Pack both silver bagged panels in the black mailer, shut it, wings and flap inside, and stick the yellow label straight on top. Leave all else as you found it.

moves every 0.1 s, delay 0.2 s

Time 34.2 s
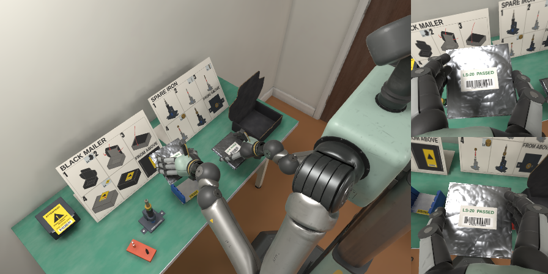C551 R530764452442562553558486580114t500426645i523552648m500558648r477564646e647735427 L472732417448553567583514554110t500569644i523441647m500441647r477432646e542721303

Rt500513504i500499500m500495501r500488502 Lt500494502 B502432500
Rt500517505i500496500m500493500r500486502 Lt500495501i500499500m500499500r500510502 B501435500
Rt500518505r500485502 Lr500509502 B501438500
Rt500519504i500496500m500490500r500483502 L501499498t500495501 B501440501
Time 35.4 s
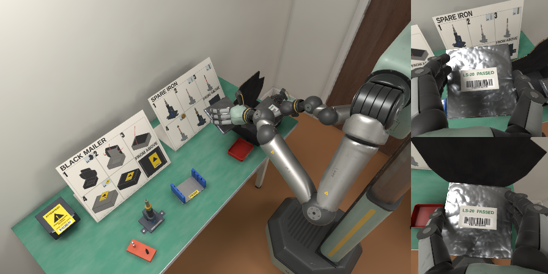C551 R576764506441562552557486581114t500426644i523554648m500558647r477564646e690735479 L519732471447553566583515554111t500570644i523441647m500441647r477432646e586721355

Rm500501500r500494501 Lr500511503
Li500501500m500501500
Rt500503502r500495501 Lr500510502
Lt500492502r500511502
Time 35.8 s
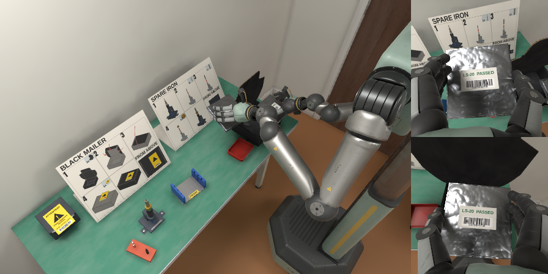C551 R577764507441562552557486581115t500425644i523558647m500558647r477564646e691735480 L520732472447553566583514554111t500569644i523441647m500441647r477432646e587721356

Rt500506502m500499500r500494501 Lr500510502
Rt500509503i500499500m500498500
Rt500512504i500497501m500496501r500492502 Lt500494502m500499500
Rt500514504i500495501m500495500r500490502 Li500499500r500509502
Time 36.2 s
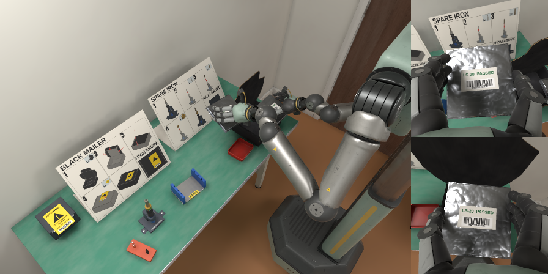C551 R577764508441562552557486581115t500426644i523558647m500558647r477564646e691735480 L520732472447553566583514554110t500569644i523441647m500441647r477432646e587721356

Rt500512504i500496501
R501500500t500512503i500497500m500493500r500488502 Lt500494501
R497504502499500499500t500511503 Lt500493501
R492509505498499498500t500509502i500500499m500495501r500489502 Lr500510502
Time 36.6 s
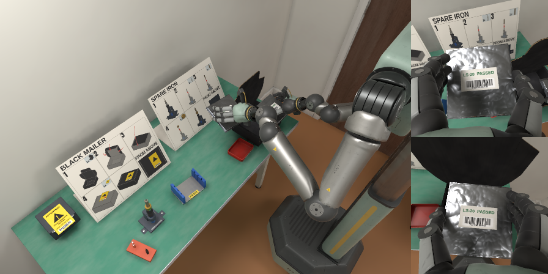C551 R577764507441562552557486581114t500427645i523554648m500559647r477565646e691735480 L520732472447553566583514554112t500570644i523441647m500441647r477432646e587721356

R486514508497499497500t500506502i500502500m500496501r500490502 Lt500493502i500501500
R481519509496499496500t500505502i500503500
R479521510496499496500t500504501i500503500m500497500r500491501
R480522509496499496500t500504501m500498500r500492501 Lt500494502i500499500r500509502
